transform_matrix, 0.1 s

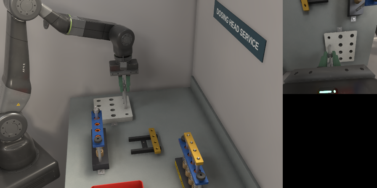R 498 -148 121, 0 0 -100, -83 56 0, 15. Camera -255 -1082 809, 58 64 -51, 73 -68 -2
matrix: -0.562 -0.827 -0.004 0.498 -0.827 0.562 0.000 -0.148 0.002 0.003 -1.000 0.121; gripper: 0.015

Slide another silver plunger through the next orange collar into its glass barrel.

matrix: -0.562 -0.827 -0.004 0.493 -0.827 0.562 0.000 -0.153 0.002 0.003 -1.000 0.151; gripper: 0.000
